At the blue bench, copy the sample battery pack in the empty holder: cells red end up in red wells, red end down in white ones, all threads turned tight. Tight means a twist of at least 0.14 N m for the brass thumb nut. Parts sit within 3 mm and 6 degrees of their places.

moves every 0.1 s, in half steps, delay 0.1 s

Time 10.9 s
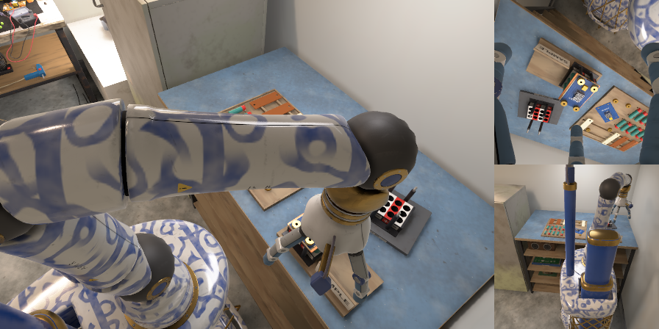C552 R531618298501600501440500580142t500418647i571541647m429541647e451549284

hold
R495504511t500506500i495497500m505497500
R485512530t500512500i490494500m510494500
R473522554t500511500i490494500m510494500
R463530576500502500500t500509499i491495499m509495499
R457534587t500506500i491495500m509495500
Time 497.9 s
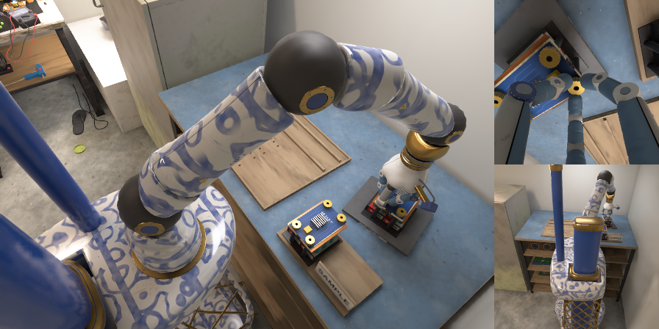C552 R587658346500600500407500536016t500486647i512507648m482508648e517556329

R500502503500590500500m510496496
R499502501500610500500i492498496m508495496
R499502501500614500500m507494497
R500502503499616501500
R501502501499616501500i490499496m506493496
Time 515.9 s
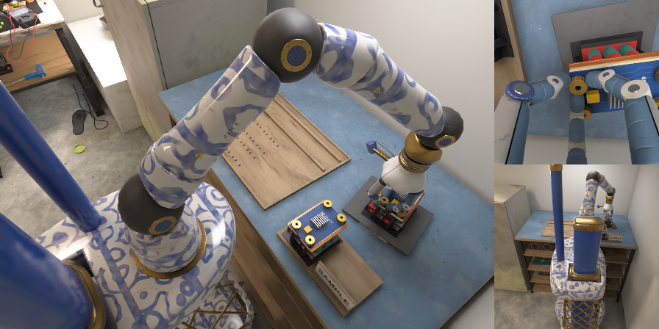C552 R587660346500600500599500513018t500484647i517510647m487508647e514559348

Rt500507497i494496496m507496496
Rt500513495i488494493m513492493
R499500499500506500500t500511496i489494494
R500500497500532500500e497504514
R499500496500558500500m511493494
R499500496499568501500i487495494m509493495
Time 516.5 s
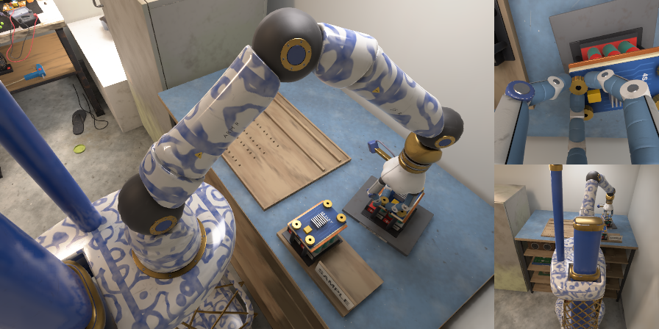C552 R587660346500600501600500502016t500485646i517508646m489508646e514560349

R499500499499568501500i485496494m508491495
R500500500499550499500t500511495i482498493m507488494
R500500497499530499500t500512494i479499491m508486492
R500500497500520500500t500513493i477499490m510484491
R500500497500518500500i477500491
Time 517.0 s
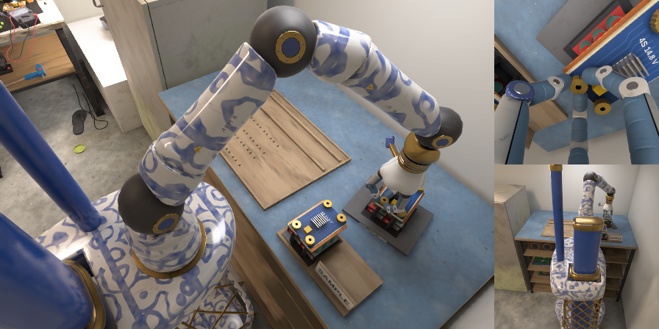C552 R587660346500600500589500454016t500485646i519504646m491510646e513561353

R500500497500514500500t500513494i477501491m509483492
R500500497500510500500
R500500497499508501500t501513494i476502490m508482491
R500500497499506501500
Rt501513494i476503490m508481491
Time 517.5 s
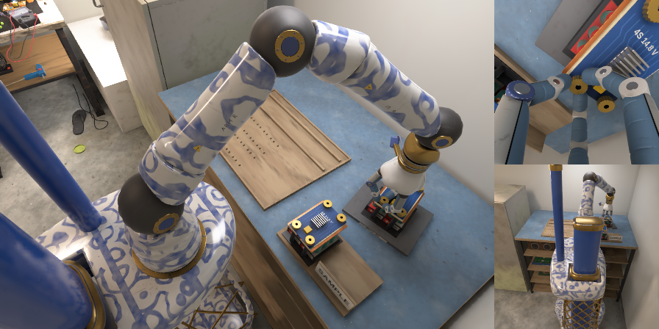C552 R587660346500600501583500444016t500485646i519505646m491510646e513561354

R499500496500502500500
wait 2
Rt501511495i484498493m509490493
Rt500504498i495499498m502495498
Rt500499500i501500500m499500500
Rt500499500i501501500
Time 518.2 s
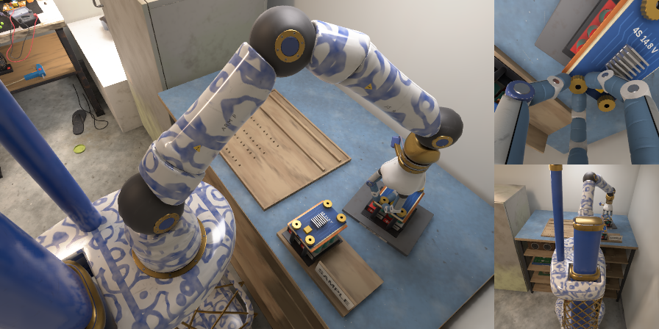C552 R587660346500600501582500443017t500484647i517509646m490509646e513561354

Rt500498500i500502500m498500500
Rt500498500i500502500m497501500
Rt500495500i503504500m494503500
Ri504504500m494502501
Ri504505500m495501500
Rm497500500
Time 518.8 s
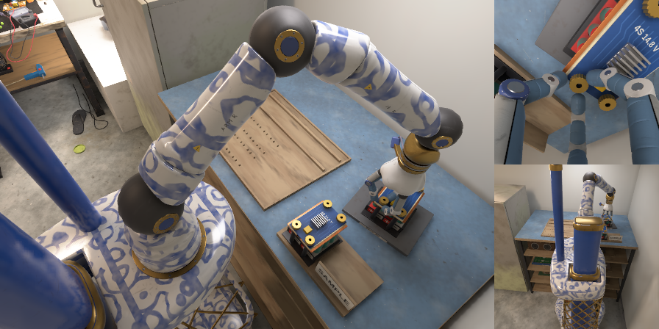C552 R586660346500600501582500443026t500478647i520510646m484511646e513561354

Ri504506501m498500500
hold
R503494500t500497499i507508501m496502500
R500474500500498500500t500491499i512512501m492504500
R496454499500492500500t500486500i518515501m488507500
R482446496500464500500t500484500i518512500m485508500
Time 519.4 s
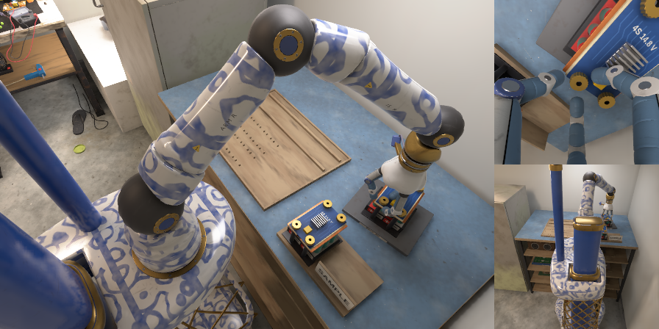C552 R586659346500600501582500443035t500476647i525513646m479512646e512560353

R472448495500432500500t500483500i514506500m484509500
R466448495500418500500t500483500i511504500m484509500
R462448493500416500500t500483500i512505500m484509500
R460448495500416503500t500483500i513507500m484509500
R462450493500416503500t500482500i515508500m484509500
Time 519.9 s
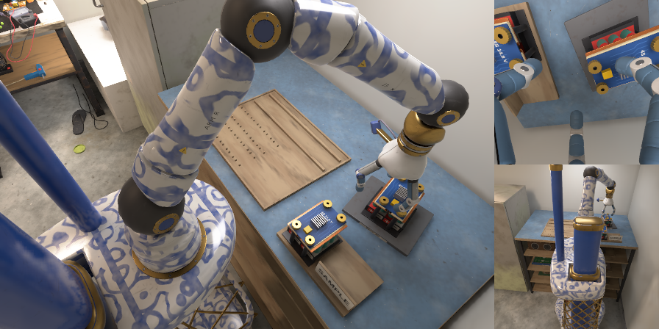C552 R580644345501600500600499490087t500450647i547528647m458524647e503549346

R466454495500424500500t500483500i515509500m484509500
R470460496500436500500t500482500i513507500m484509500
R483476497499462501500t500491500
Rt500494500
Rm499501500
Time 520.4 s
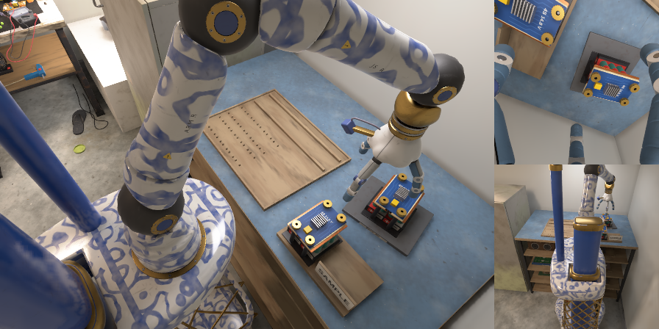C552 R570632344501600500582499557142t500420647i571541647m430540647e493542338

hold
hold
hold
hold
hold
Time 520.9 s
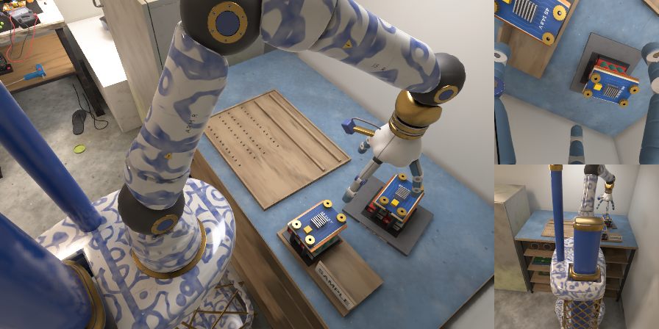C552 R571632344500600500582500557142t500418647i571541647m429541647e494542338

hold
hold
hold
hold
hold
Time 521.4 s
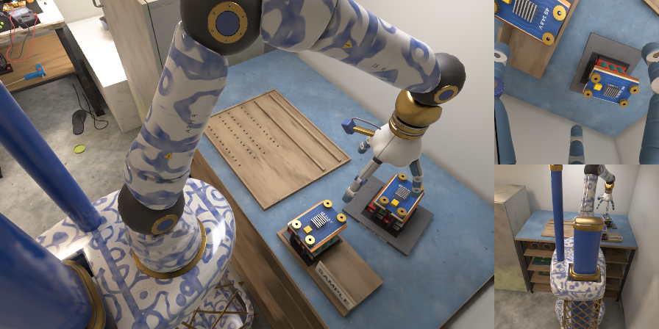C552 R571632344500600500582500557142t500418647i571541647m429541647e494542338

done
